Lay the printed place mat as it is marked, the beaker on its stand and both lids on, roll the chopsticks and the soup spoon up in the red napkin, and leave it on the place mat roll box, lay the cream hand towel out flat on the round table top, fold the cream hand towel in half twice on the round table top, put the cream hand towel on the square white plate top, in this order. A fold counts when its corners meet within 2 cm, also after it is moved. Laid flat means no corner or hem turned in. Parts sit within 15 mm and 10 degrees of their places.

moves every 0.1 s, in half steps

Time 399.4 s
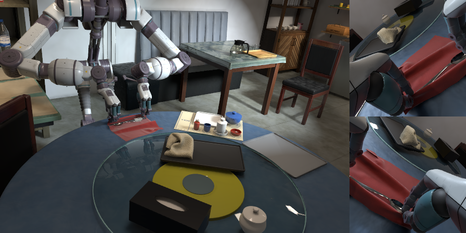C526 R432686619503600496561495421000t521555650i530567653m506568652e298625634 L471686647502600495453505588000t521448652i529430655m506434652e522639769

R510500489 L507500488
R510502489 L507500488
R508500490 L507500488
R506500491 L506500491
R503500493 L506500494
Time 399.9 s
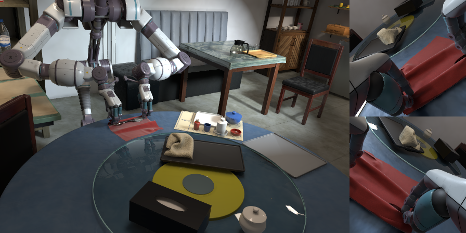C526 R434686616503600496561495421000t521555650i530567653m506568652e300625633 L473686644502600495453505588000t521448652i529430655m506434652e522639767

R502500496
hold
hold
hold
L499500498
R500502500
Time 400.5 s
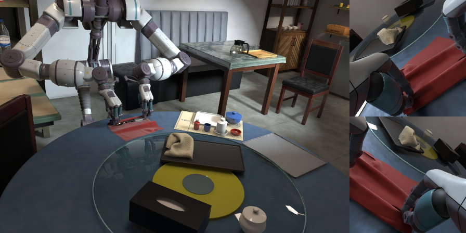C526 R434686615503600496561495421000t521555650i530567653m506568652e300625633 L473686644502600495453505588000t521448652i529430655m506434652e522639767

R501502497 L501500497
R502502496 L504502495
R505500492e504494495 L505502492e503494493
R506502491e506494494 L506502491
R506502491 L506502491
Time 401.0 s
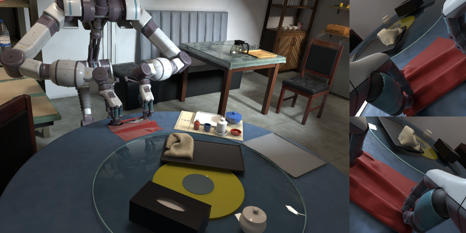C526 R435686614503600496561495421000t521555650i530567653m506568652e301625633 L474686642502600495453505588000t521447652i529430655m506434652e522638766

R505504492 L507504493
R506500491 L506502491
R505500492 L506502491
R504500495
R502500496 L502500496
